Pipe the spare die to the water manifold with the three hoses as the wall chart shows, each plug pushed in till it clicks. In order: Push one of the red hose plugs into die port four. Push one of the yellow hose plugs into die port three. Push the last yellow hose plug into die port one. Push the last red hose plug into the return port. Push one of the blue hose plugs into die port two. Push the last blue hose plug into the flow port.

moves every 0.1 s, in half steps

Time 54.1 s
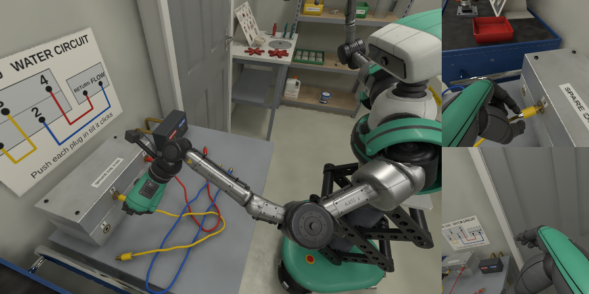C543 R569530482445553435418482555096t515488623i521606624m504606625r487607622l472604602e649588510 L435624332448579532532483593003t515466624i515440625m506456574r490459566l479461559e543608307

Lt500496500i500505500
L500498500t500496500i501505500
Lt500496500i500501500
L500496500t500499500i500503499
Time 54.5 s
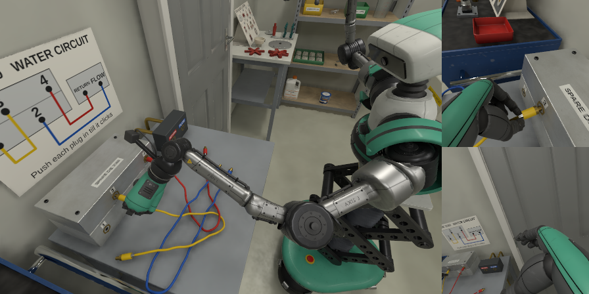C543 R569530481445553435418482555096t515488623i521606624m504606625r487607622l472604602e649588510 L435624332448579532532483593000t515463625i516443626m506456574r490459566l479461559e543608307

L500494500t501489496i502514495m500500499r500500499l500500499
L498490498t503479491i505524490m500500497r500500497l500500497
L498488498t504472487i506530485
L498488500m500500497r500500497
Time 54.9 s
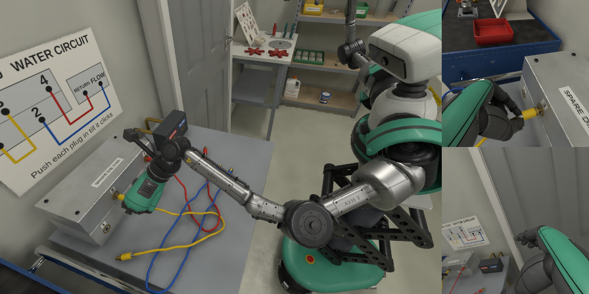C543 R569530481445553435418482555096t515488623i521606624m504606625r487607622l472604602e649588510 L435622332448579532532483593000t515462624i516445626m506456572r490459563l479461557e542608308

L498492500m500500497r500500497l501500498
Lm500500497l501499498
Lm500500497r500500497l501499498
Lm500500497r500500497l500500498
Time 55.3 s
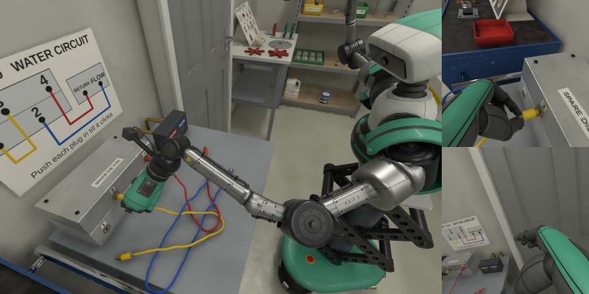C543 R569530481445553435418482555096t515488623i521606624m504606625r487607622l472604602e649588510 L434622332448579532532483593000t515462624i516444626m506456568r491460561l479460555e542607308

L498498502m500500497l500500498
L492500506m500500497r499499497l500500498
L487500511
L485500511m500500497l500499498
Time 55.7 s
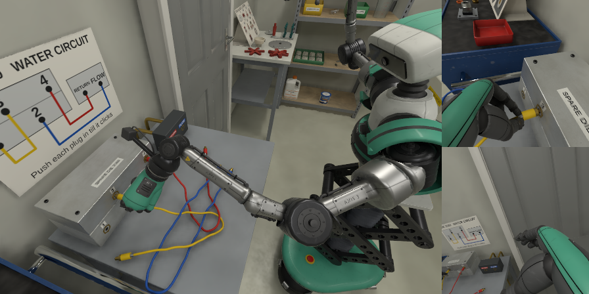C543 R569530481445553435418482555096t515488623i521606624m504606625r487607622l472604602e649588510 L434622332448579532532483593000t515462624i516444626m506456565r490459557l479460552e542607309

L483500513
L481502513
L479502513m500499499r500498499l500499499
L483500511
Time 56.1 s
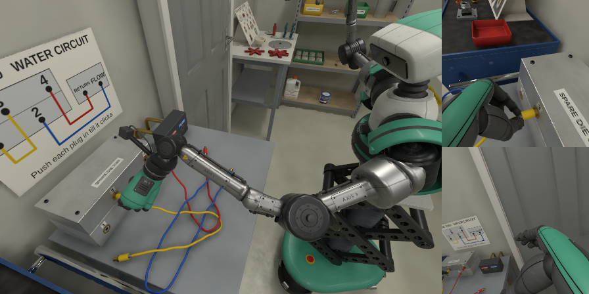C543 R570530481445553435418482555096t515488623i521606624m504606625r487607622l472604602e649588510 L432622332448579532531483593000t514462624i516444626m506456563r490458556l478459551e541606311

hold
L490500506
L498500502
L500500500
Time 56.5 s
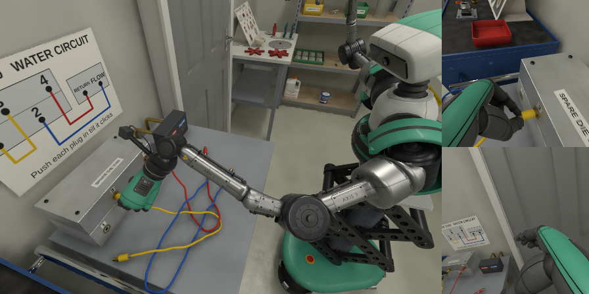C543 R569530481445553435418482555096t515488623i521606624m504606625r487607622l472604602e649588510 L433621332448579532532483593000t514462624i516444626m506455562r490457556l478458550e541607311

L502500502
L502500502
hold
hold
L498500504t504477490i505525488m500500501r500500501l500500501
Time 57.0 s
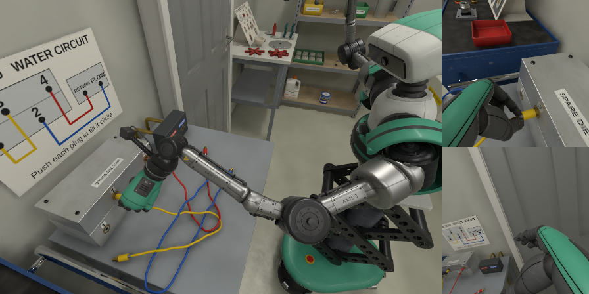C543 R569530482445553435418482555096t515488623i521606624m504606625r487607622l472604602e649588510 L433621332448579532532483593000t514462624i516444626m506455562r490457556l478458550e541607309

L496500502t502492496i502510495m500501505r500502503l501502502
L496498502t501509500i500491499m500501508r500501505l501503505
L498494502t501516501i499485500m500501509r500502505l501502508
L502484498t501517501i499483500r500501504l500501506
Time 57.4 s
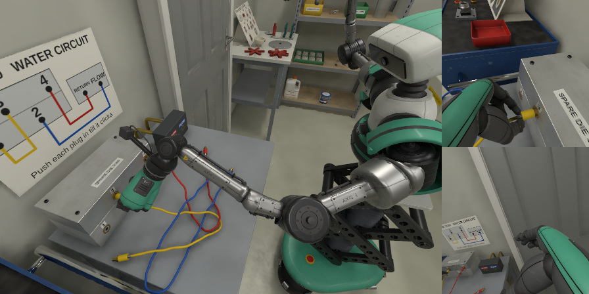C543 R569530482445553435418482555096t515488623i521606624m504606625r487607622l472604602e649588510 L432621332448579532532483593011t515472624i516434625m507456571r490459561l479461557e541606310

L508476494t500511501i499489501m500501504r500500502
L513466487t500503500i500497500m500500502r500500502l500500502e503486484
L517462479500498500500i500501500r500500502
L528468457496490504500r500500502
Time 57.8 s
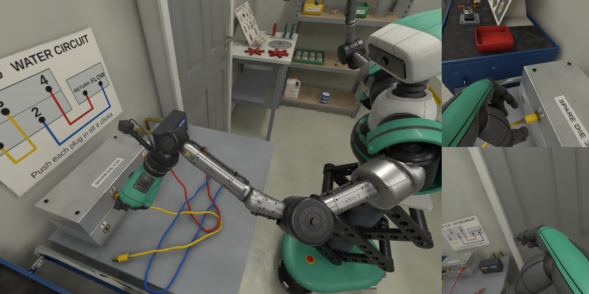C543 R569530482445553435418482555096t515488623i521606624m504606625r487607622l472604602e649588510 L435615330447579532532483593021t515478625i515428625m507457574r490459564l478461559e542604307

L537482436492480506500r500500502
L538504424490472508500
L534522424490470508500
L530538426488470507500
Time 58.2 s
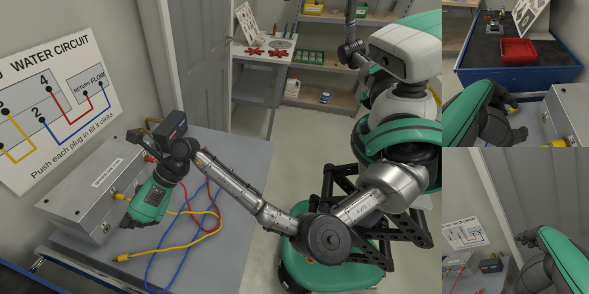C543 R569530481445553435418482555096t515488623i521606624m504606625r487607622l472604602e649588510 L442615315438577517515491598020t515478625i515428625m507456574r490459565l478461560e547606297

L524548429488470507500
L515558437488472507500
L505562450490476504500e510510492
L496552468492486502500
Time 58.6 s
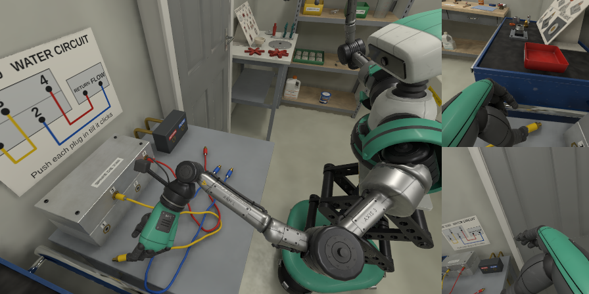C543 R569530481445553435418482555096t515488623i521606624m504606625r487607622l472604602e649588510 L445626301434575498496499600020t515478625i515428625m507456574r490459566l478461560e551609292

L491534484496494500500
L494520496
hold
hold
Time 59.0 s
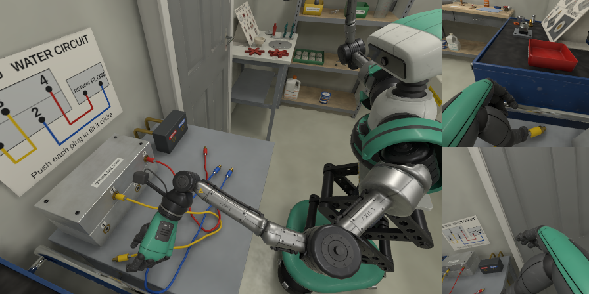C543 R569530482445553435418482555096t515488623i521606624m504606625r487607622l472604602e649588510 L444631299434575495493501600020t515478625i515428625m507456574r490459566l478461560e551610293

hold
hold
L488504509t500497500i500502500
L475512513500498500500t500495500i500504500
L467522518500492500500t500495500
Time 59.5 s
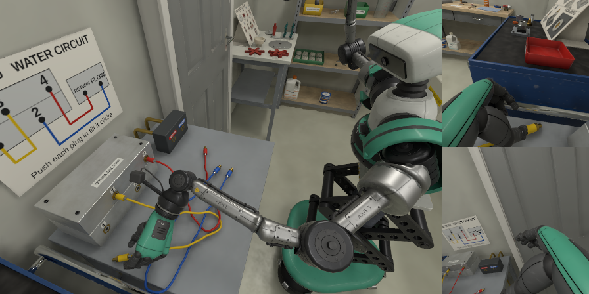C543 R569530481445553435418482555096t515488623i521606624m504606625r487607622l472604602e649588510 L440633301434575495492500600016t515475625i515431625m507456574r490459566l478461560e549611296

L467528518500488500500t500496500i500504500
L477534513t500497499
L488534507500496502500t500488497i501511497m500500498r500500499l500500498
L496528502t500499500i500501500m499500500r500501501l501500500
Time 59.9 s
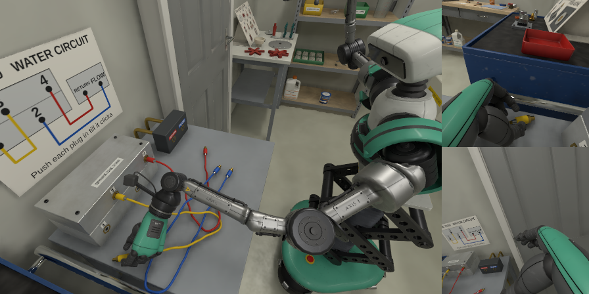C543 R569530482445553435418482555096t515488623i521606624m504606625r487607622l472604602e649588510 L436640303434574491487500599004t516467623i516438624m507456573r490459565l478461559e545613305

L500520500500498500500t500491498i501509498m500500499r500500499l501500499
L500512502t499506502i499496502m500500501r500500501l500500501
L500504506i499497501m500500501
L498500508
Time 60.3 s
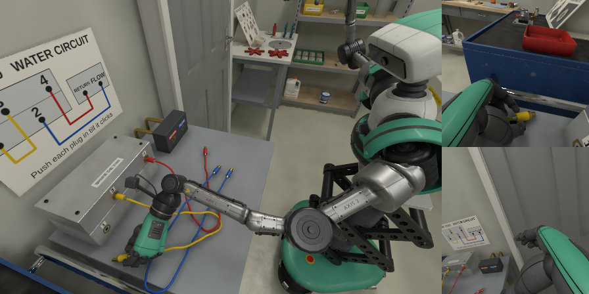C543 R569530482445553435418482555096t515488623i521606624m504606625r487607622l472604602e649588510 L436642304434575491486500599009t515470625i515436625m506456574r490460566l478461560e545614306

L498500506t500503500
L500504504
L500510500
L500514500
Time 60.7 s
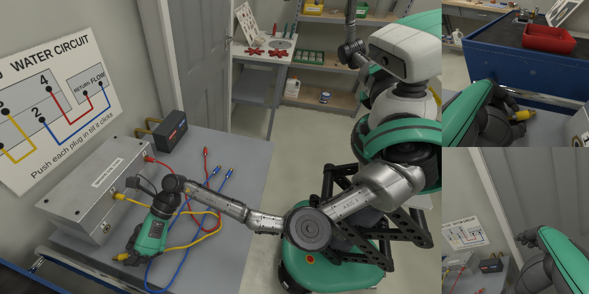C543 R569530482445553435418482555096t515488623i521606624m504606625r487607622l472604602e649588510 L436643304434575491486500599011t515472624i515435625m506456574r490460566l478461560e544614307

L500514500
L502508500
Ll501500500
L500506498
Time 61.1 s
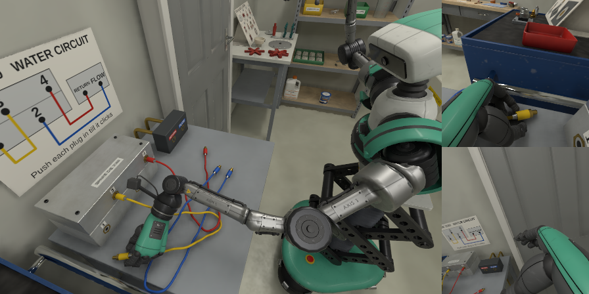C543 R569530482445553435418482555096t515488623i521606624m504606625r487607622l472604602e649588510 L436644304434574491487500599011t516472624i515435625m506456574r490459566l479461560e545615307

hold
Li499499500
Lt498500500
Lt499497500i500503500
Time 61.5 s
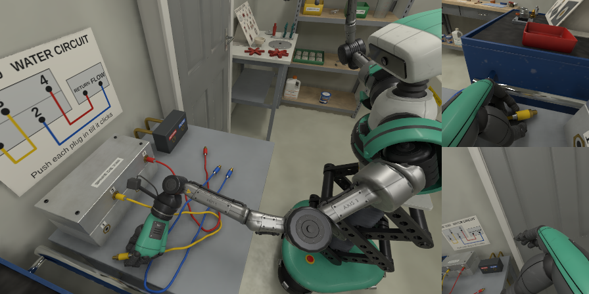C543 R569530482445553435418482555096t515488623i521606624m504606625r487607622l472604602e649588510 L436644304434574491487500599011t516472624i515435625m506456574r490459566l479461560e545615307

L500502500t499495500i500504500
hold
Lt499495500i500505500
Lt499496500i501505500
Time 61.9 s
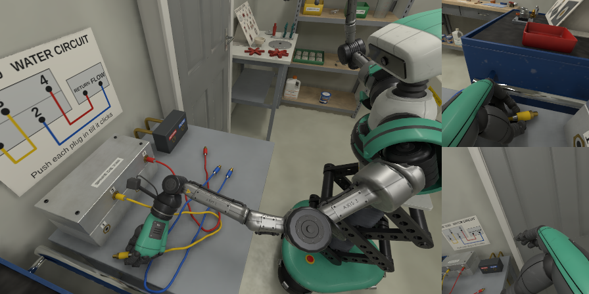C543 R569530482445553435418482555096t515488623i521606624m504606625r487607622l472604602e649588510 L436644304434574491487500599005t516468625i515439626m506456574r490459566l479461560e545615307

Lt499499500i500501500
Lt500491497i502510497m500500499r500500499l500500499
Lt501483494i503517494m500500497r500500497l500500497
Lt501478492i503522491
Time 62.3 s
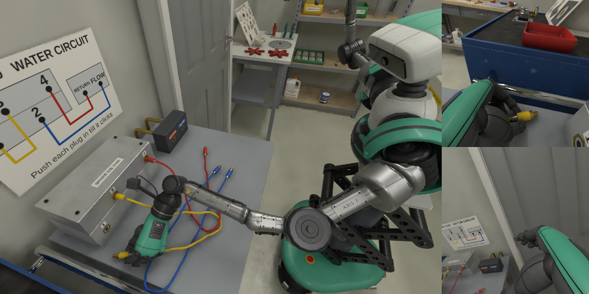C543 R569530482445553435418482555096t515488623i521606624m504606625r487607622l472604602e649588510 L436644304434574491487500599002t516466624i516441626m506456572r490460564l479461558e545615307

Li503521492m500500497r500500497
L500500498m500500497r500500497l501500497
L500492498m500500497
L500488500t501480493i503519492m500500497r500500497
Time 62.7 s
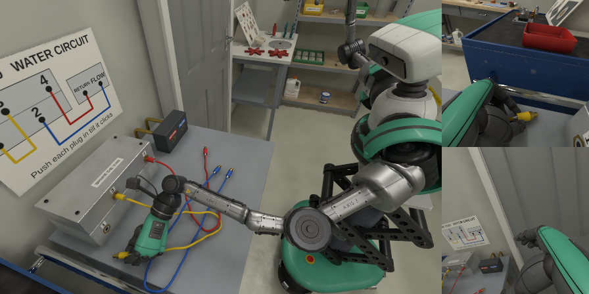C543 R569530482445553435418482555096t515488623i521606624m504606625r487607622l472604602e649588510 L436643304434575491486500599002t516466624i516442626m506456569r490460561l479461555e545615307

L500490500t500486495i502513495m500500497r500500497l500500498
Lt501490497i502509497m500500497l500500498
Lm500500497r500499497l500500498
Lm500500497l500499498
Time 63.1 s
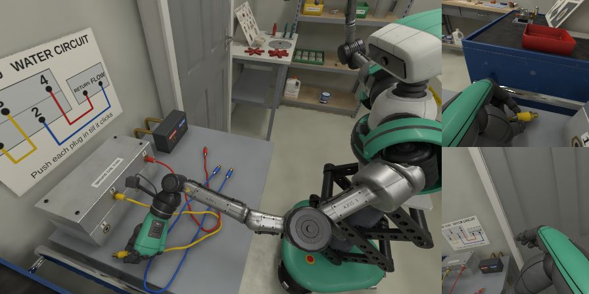C543 R569530482445553435418482555096t515488623i521606624m504606625r487607622l472604602e649588510 L436643304434575491486500599003t515467624i516441626m506456565r491459557l479460552e544614307

Lm500500497
hold
Lm500499498r499499499l500499499
L500498502500502502500t500488497i501511496m500499499
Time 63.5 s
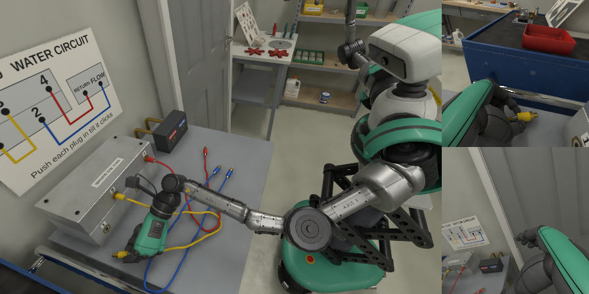C543 R569530482445553435418482555096t515488623i521606624m504606625r487607622l472604602e649588510 L436643304434575491487500599003t515467624i516441626m506455563r490458557l479459551e544614307

L496492508502510504500i501512496r499499499
L493488514506516506500r500498499l500499500
L493488516508522506500t501487496
L491488518510526507500e516494465
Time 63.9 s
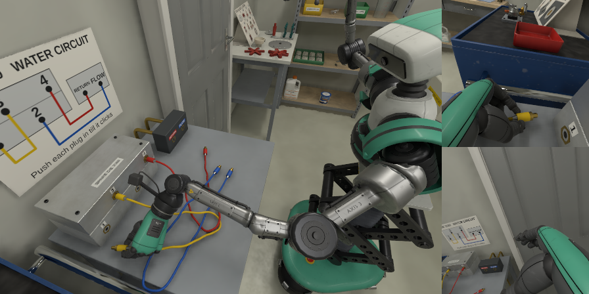C543 R569530482445553435418482555096t515488623i521606624m504606625r487607622l472604602e649588510 L434641308431572503499496600003t515466625i516441626m507455562r490457556l478458551e546615304

L491490516510528507500
L491490516510528507500t501486495i502514495
L491492516510528505500t501488496i502512496
L489494517510526505500
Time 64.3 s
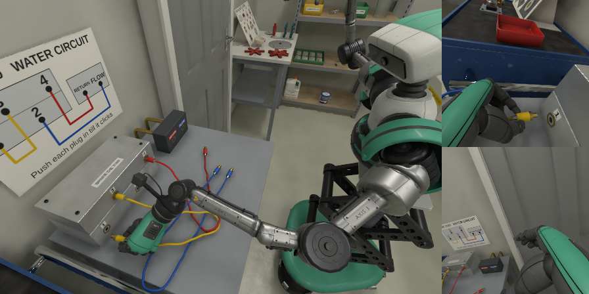C543 R569530482445553435418482555096t515488623i521606624m504606625r487607622l472604602e649588510 L432639312430568522519489597003t515466624i516441626m507455562r490457556l478458551e550614297

L489496515508518504500
L491498510504510502500
L494498504
hold
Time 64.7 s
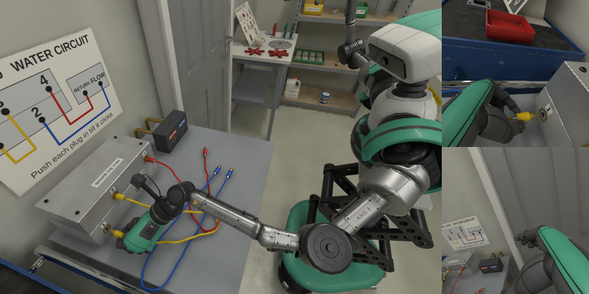C543 R569530482445553435418482555096t515488623i521606624m504606625r487607622l472604602e649588510 L430639314431566528526486596003t515466624i516441626m507455562r490457556l478458551e550614296

hold
hold
hold
hold
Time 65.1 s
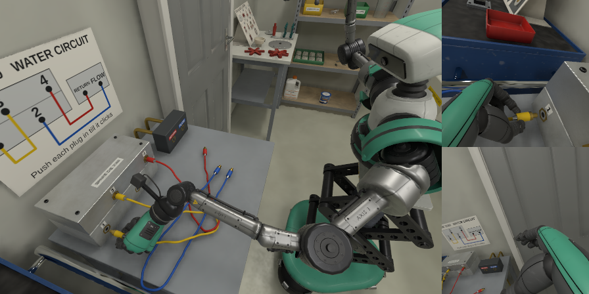C543 R569530482445553435418482555096t515488623i521606624m504606625r487607622l472604602e649588510 L430638314431566528526486596003t515466624i516441626m507455562r490457556l478458551e550614297

hold
L496498502
L492498506
L490498506
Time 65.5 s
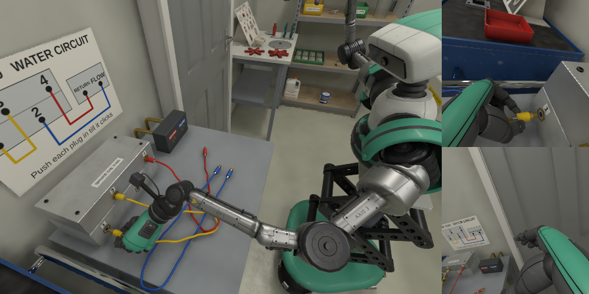C543 R569530481445553435418482555096t515488623i521606624m504606625r487607622l472604602e649588510 L429638315431566528526486596003t515466624i516441626m507455562r490457556l478458551e549614298

L490498504
L490498502
L492498504
L494500502
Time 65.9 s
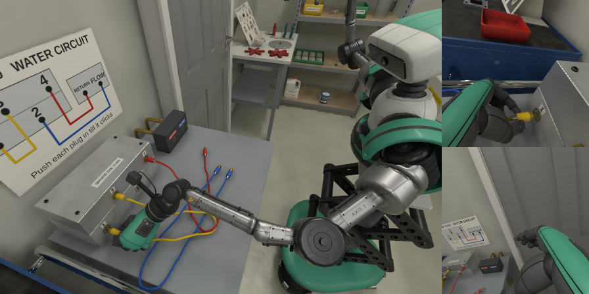C543 R569530482445553435418482555096t515488623i521606624m504606625r487607622l472604602e649588510 L427638316431566528526486596003t515466624i516441626m507455562r490457556l478458551e548614300

L494500502
L494500504
L494500504
Lt502486496i502515495
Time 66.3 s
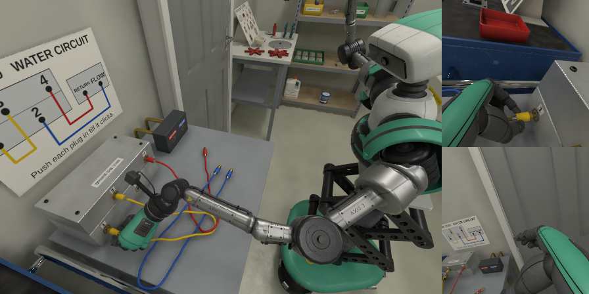C543 R569530481445553435418482555096t515488623i521606624m504606625r487607622l472604602e649588510 L427638316431566528525486596003t514466624i516441626m507455562r490457556l478458551e547614301

Lt503483495i503517494
Lt503481493i503519492
Lt504478492i504521491
Lt504476491i504523490
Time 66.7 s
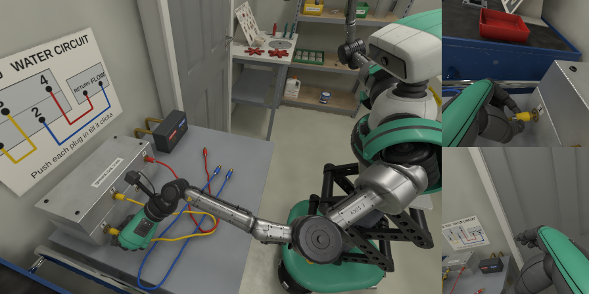C543 R569530481445553435418482555096t515488623i521606624m504606625r487607622l472604602e649588510 L427638316431566528525486596002t514466624i516441625m507455562r490457556l478458551e547614301

Lt504475490i505524489
hold
hold
hold
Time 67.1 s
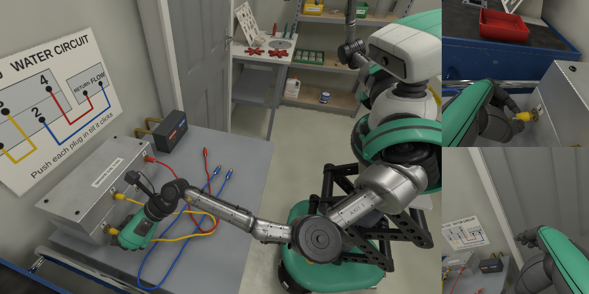C543 R569530482445553435418482555096t515488623i521606624m504606625r487607622l472604602e649588510 L426638316431566528525486596002t514465624i516441625m507455562r490457556l478458551e547614302

L496498502500502498500
L496496504500502494500t505472488i505528487
L494496504498502492500t506471487i506529486
L494496504498502492500
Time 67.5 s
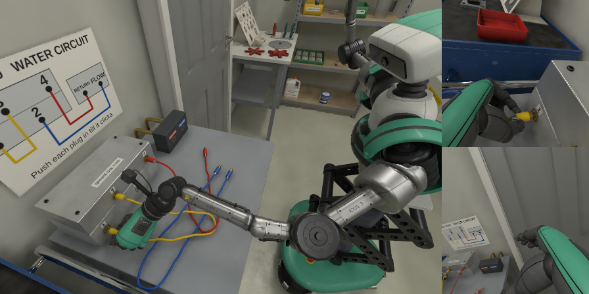C543 R569530481445553435418482555096t515488623i521606624m504606625r487607622l472604602e649588510 L426638316434570528526486596002t514465624i516441625m507455562r490457556l478458551e546613303

L492498506
L492500504
L494500504
hold
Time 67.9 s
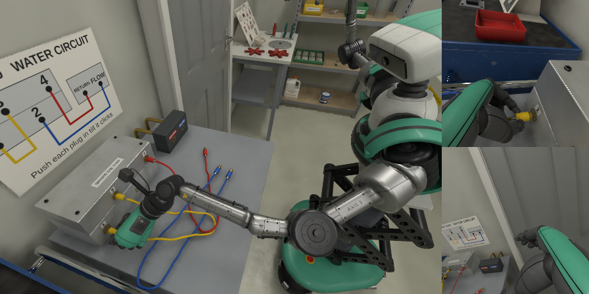C543 R569530481445553435418482555096t515488623i521606624m504606625r487607622l472604602e649588510 L426638316435571528526486596002t514465624i516441625m507455562r490457556l478458551e545612304

hold
hold
hold
hold
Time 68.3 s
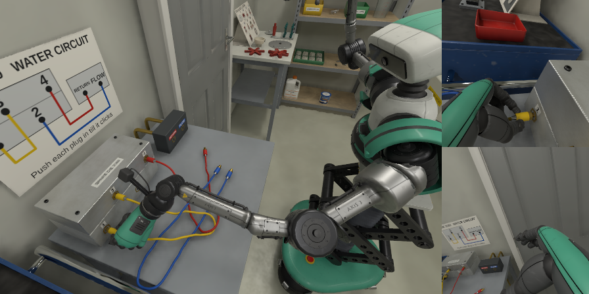C543 R569530481445553435418482555096t515488623i521606624m504606625r487607622l472604602e649588510 L426638316435571528526486596002t514465624i516441625m507455562r490457556l478458551e545612304

hold
hold
hold
hold
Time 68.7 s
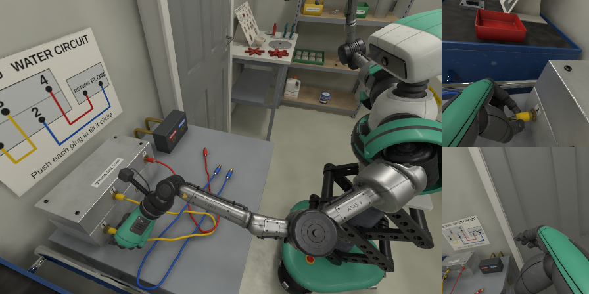C543 R569530481445553435418482555096t515488623i521606624m504606625r487607622l472604602e649588510 L426638316435571528526486596002t514465624i516441625m507455562r490457556l478458551e545612304

hold
hold
hold
hold
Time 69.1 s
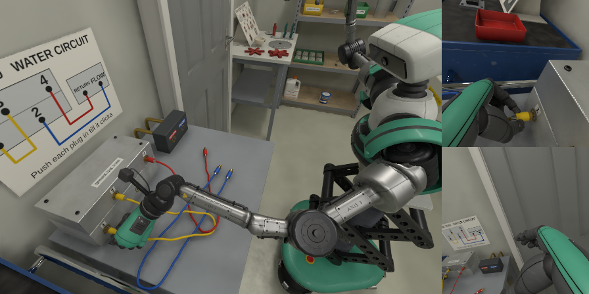C543 R569530481445553435418482555096t515488623i521606624m504606625r487607622l472604602e649588510 L426638316435571528526486596002t514465624i516441625m507455562r490457556l478458551e545612304

hold
hold
L492500506
L488498509t507466483i507534481
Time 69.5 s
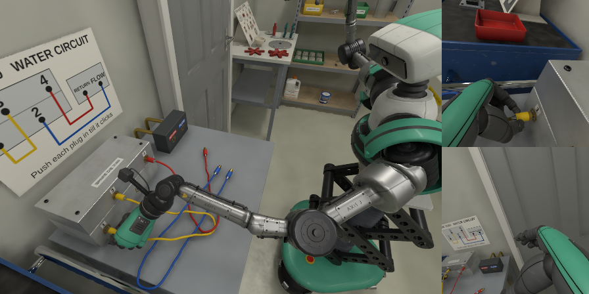C543 R569530481445553435418482555096t515488623i521606624m504606625r487607622l472604602e649588510 L425638316435571528526486596002t513465624i516441625m507455562r490457556l478458551e545612305

L485498511t508465482i508535480
L483500513t509464482
L483502515i508536480
L481502515t510465482
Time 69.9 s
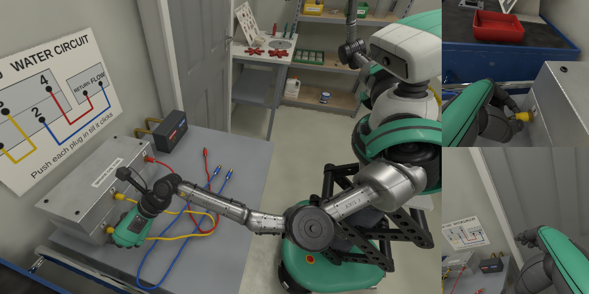C543 R570530481445553435418482555096t515488623i521606624m504606625r487607622l472604602e649588510 L424637317435571527525486596001t513464624i516441625m507455562r490457556l478458551e544612307

L483502513
Lt507464482
L492502506
L498502500
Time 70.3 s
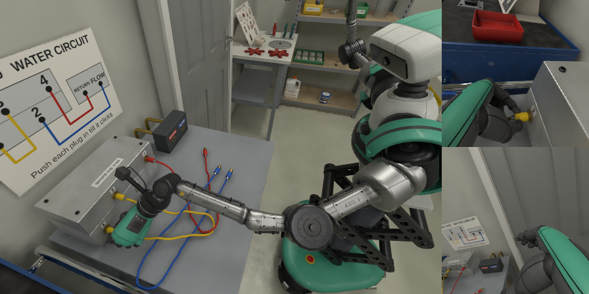C543 R569530481445553435418482555096t515488623i521606624m504606625r487607622l472604602e649588510 L424637317435571527525486596001t512464624i516441625m507455562r490457556l478458551e543612308

L504502498
L506500500
L504500500
hold
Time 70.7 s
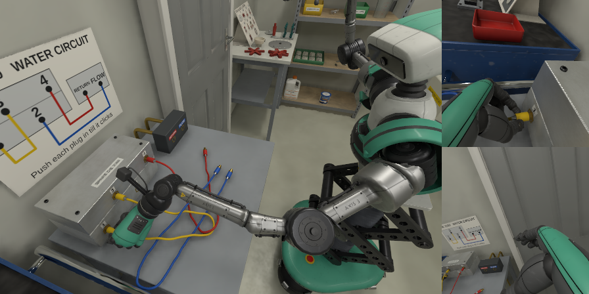C543 R569530482445553435418482555096t515488623i521606624m504606625r487607622l472604602e649588510 L424637317435570528526486596001t513465624i516441625m507455562r490457556l478458551e544612306

hold
Lt505467484i507532483
Lt506464481i508535480
L504500500
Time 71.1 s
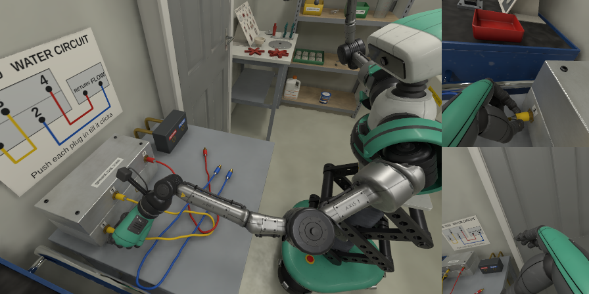C543 R569530482445553435418482555096t515488623i521606624m504606625r487607622l472604602e649588510 L424637317435570528526486596001t513465624i516441625m507455562r490457556l478458551e544612306

hold
Lt505464481
hold
hold
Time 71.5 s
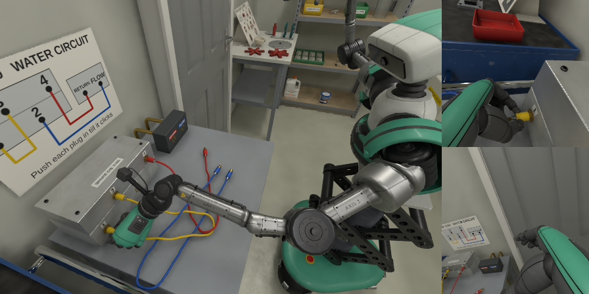C543 R569530482445553435418482555096t515488623i521606624m504606625r487607622l472604602e649588510 L424637317435570528526486596001t513465624i516441625m507455562r490457556l478458551e544612305

hold
hold
hold
hold
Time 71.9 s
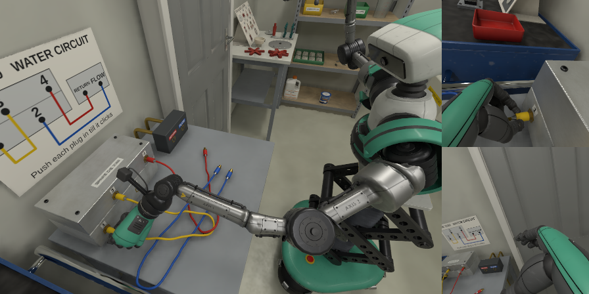C543 R569530482445553435418482555096t515488623i521606624m504606625r487607622l472604602e649588510 L424637317435570528526486596001t513465624i516441625m507455562r490457556l478458551e544612305

hold
hold
hold
hold
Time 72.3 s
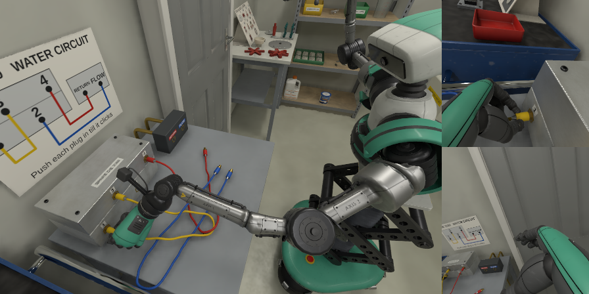C543 R569530482445553435418482555096t515488623i521606624m504606625r487607622l472604602e649588510 L424637317435570528526486596001t513465624i516441625m507455562r490457556l478458551e544612305

hold
hold
hold
Lt504464482
